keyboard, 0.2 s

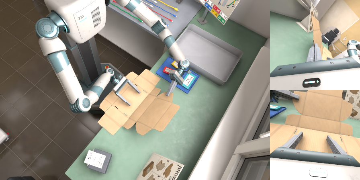R 41 1284 511, 73 43 -53, -58 0 -81, 110. L 277 1193 501, -46 16 -87, -63 -75 20, 2. Base. Camera 2123, 3 91 41, 100 -4 0

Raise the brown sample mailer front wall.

L> a17 r17 w14 k7 e2 l7 x2
